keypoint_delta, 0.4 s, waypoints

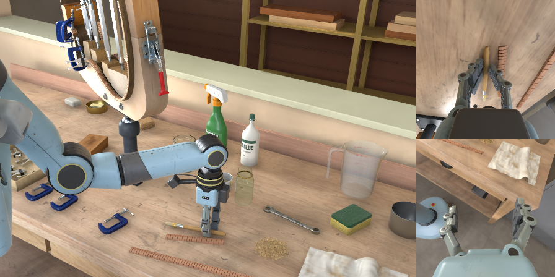R 149 657 465, 8 57 82, 99 -16 1, 104. L 14 735 968, -1 100 0, -27 0 -96, 11. Camera 1604, 1 44 90, 100 -2 0

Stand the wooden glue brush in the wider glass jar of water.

R501500501 L498450511518502529513495520
